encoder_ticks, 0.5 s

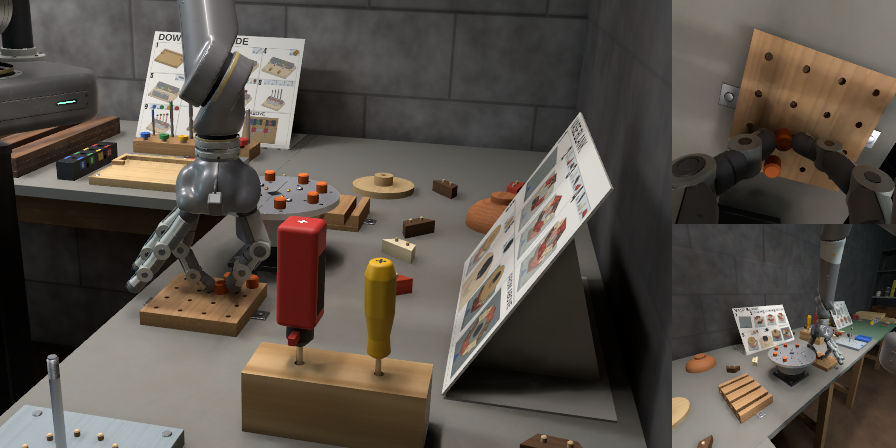R joints -44 46 -38 120 44 39 96, 508 86 44, 0 0 -100, -77 -64 0, 13, tips 0 -19 175, 30 113 167, 0 17 177, -30 117 163. Torso joints 785. Camera 1241 -630 478, -57 76 -33, 80 61 3
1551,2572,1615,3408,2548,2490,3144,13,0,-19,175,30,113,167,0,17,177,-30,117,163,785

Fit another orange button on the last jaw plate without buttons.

1477,2510,1544,3424,2457,2551,3202,0,0,-9,172,30,109,169,0,4,172,-30,101,173,785
